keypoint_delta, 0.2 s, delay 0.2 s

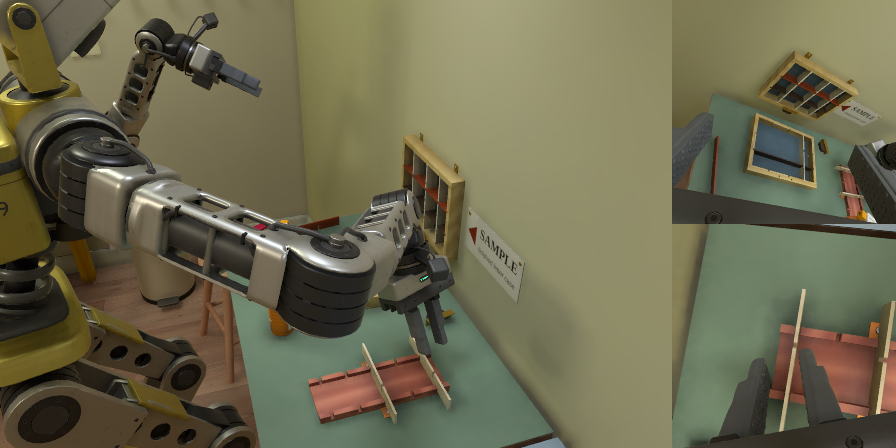R 126 594 617, 26 91 -33, -79 0 -61, 25. L -175 333 1071, 89 46 -10, 12 -41 -90, 110. Base. Camera 666, -2 52 85, 100 3 0

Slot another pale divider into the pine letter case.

R511505507481498472469498494 L500500500 B500500500
